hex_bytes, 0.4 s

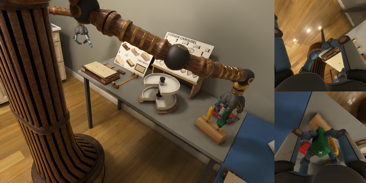R 584 682 764, 0 100 1, -58 -1 82, 35, tips 0 -28 178, 27 1 179, -1 27 179, -27 0 178. L -496 677 1722, 0 100 0, 64 0 76, 20, tips 0 20 163, 146 0 157, 0 -19 163, -146 0 157. Base. Camera 866, 5 58 81, 100 -9 0

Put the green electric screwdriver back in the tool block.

7FF7FC863800800800E5B7F38047FE7F58097EB8008008007F27F38018057FC800800800800E61800800800800800800800800800800800800800800800
